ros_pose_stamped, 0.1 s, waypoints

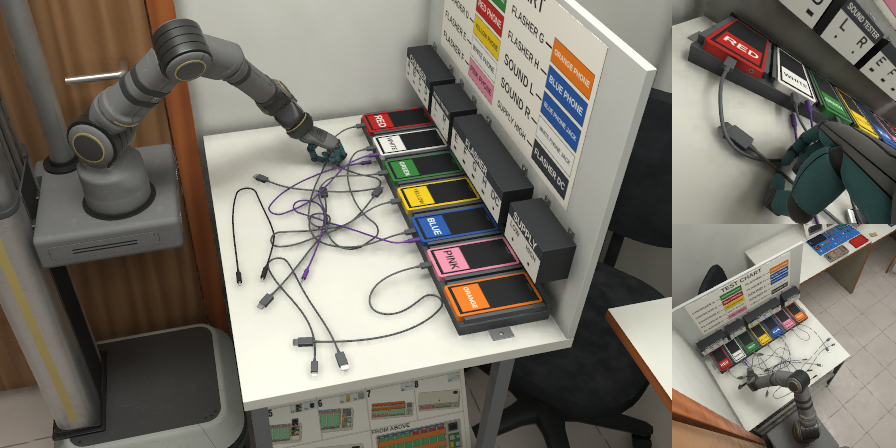R 521 82 799, 7 12 -99, 89 -46 1, 6, tips 14 26 90, 15 53 91, 5 37 63. Base. Camera 253 -1234 1760, 16 74 -65, 97 -22 -1
pose: {position: {x: 0.5213, y: 0.0816, z: 0.7992}, orientation: {x: -0.852, y: -0.519, z: -0.063, w: 0.034}}
gripper: {position: 0.0062}
thumb: {thumb_x: 0.0144, thumb_y: 0.0258, thumb_z: 0.0905}
index: {index_x: 0.0149, index_y: 0.0528, index_z: 0.0913}
middle: {middle_x: 0.0054, middle_y: 0.0365, middle_z: 0.0626}
base: {forward: 0.0000, left: 0.0000, turn_left: 0.000}

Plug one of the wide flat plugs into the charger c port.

pose: {position: {x: 0.5169, y: 0.0751, z: 0.8004}, orientation: {x: -0.853, y: -0.517, z: -0.060, w: 0.038}}
gripper: {position: 0.0000}
thumb: {thumb_x: 0.0157, thumb_y: 0.0318, thumb_z: 0.0874}
index: {index_x: 0.0164, index_y: 0.0463, index_z: 0.0885}
middle: {middle_x: 0.0054, middle_y: 0.0365, middle_z: 0.0601}
base: {forward: 0.0000, left: 0.0004, turn_left: 0.000}
